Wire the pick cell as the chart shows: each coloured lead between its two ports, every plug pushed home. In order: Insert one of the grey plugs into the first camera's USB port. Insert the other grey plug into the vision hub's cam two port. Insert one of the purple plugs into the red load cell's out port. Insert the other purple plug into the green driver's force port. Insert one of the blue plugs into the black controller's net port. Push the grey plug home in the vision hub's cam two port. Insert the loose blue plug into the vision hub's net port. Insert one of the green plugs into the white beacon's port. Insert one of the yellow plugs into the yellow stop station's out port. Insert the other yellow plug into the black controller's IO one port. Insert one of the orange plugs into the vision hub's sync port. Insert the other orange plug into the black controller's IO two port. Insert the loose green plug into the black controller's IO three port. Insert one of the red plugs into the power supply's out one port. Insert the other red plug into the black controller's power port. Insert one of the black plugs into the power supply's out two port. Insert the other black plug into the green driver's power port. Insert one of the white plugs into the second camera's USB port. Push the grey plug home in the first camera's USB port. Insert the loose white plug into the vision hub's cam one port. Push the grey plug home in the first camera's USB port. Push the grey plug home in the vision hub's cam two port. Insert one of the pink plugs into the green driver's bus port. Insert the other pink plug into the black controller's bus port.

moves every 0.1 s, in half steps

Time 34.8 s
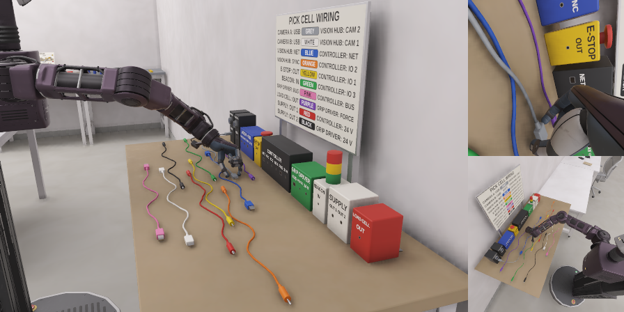C518 R495605528517581444596500528013t512522604i512557606m505537563r492534555l482533550e432534497

Ri500494500
Rt501504500i501493499
Rt500504500i501492499
R497504499i501492499
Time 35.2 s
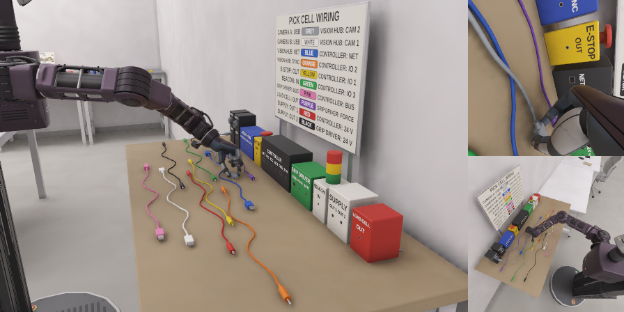C518 R495605527517581444596500528007t512526605i513554606m505537563r492534555l482533550e432534497

Ri501494500
Rt501504499i501493498m500500499
Rt501510497i502489496m500500497r499500498l500500498
Rt502514495i503485494l501500498
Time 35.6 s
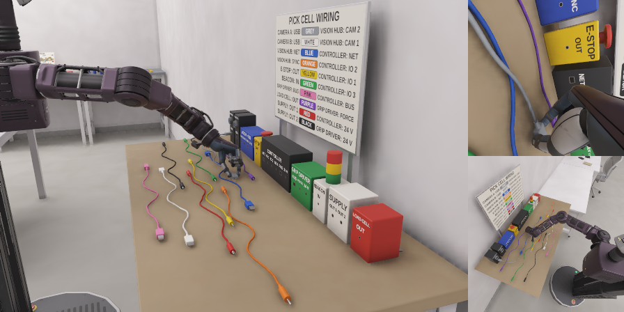C518 R495605527517581444596500528005t512527604i513552606m505537561r492534554l482533549e432534497

Rm500500497r500500498
Ri503484495m500500497r500500498l501501498
Rt501512496r500500498
Rm500500497r500500498l500500498
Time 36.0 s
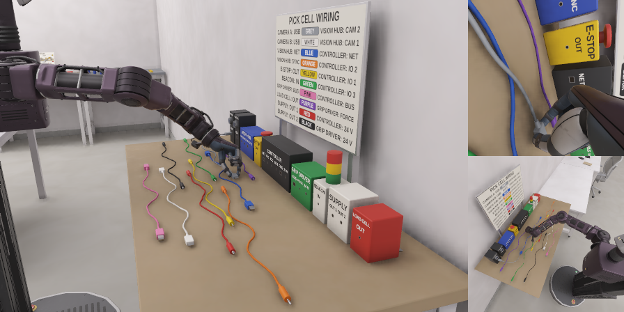C518 R495605527517581444596499528004t513528604i513553606m505537558r492534552l483534547e432534497

hold
Rm500500498r500500498l500500498
R496490506t502516494i503480492m500500498r500500498
R494464516t502517494i503479492m500500498r500500498l500501498
R490436535500494500500t502518493i504479491m500500498r500501498
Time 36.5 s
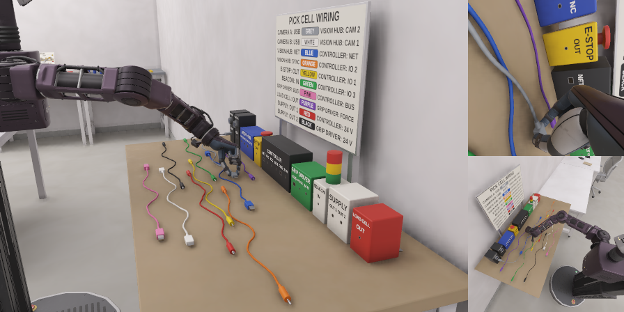C518 R495603528517581444596500528004t512528604i513552606m505537555r492534549l482534544e432532497

R477420556500482500500t502513496i503485495m500500498
R465428568500464500500t501508498i502490497l500501499e499448492
R455446571500448500500r500501499e497452484
R449468567500440500500t501511497i501488496
